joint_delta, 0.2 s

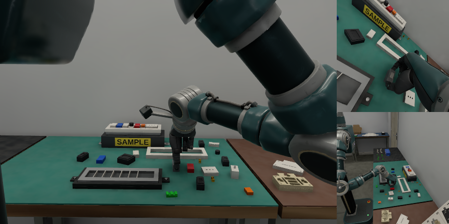R joints -2 46 -23 119 18 -64 39, 441 -211 25, -1 0 -100, 100 3 -1, 20, tips 15 22 124, 15 71 125, 6 43 66, -10 40 59, -21 40 54. Torso joints 777. Base. Camera -224 -176 309, 98 -1 -19, -1 -100 2

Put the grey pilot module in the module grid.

R506506496522501479512485t501518496i502483496m500501498r500501499l500501498 T499 B500500500
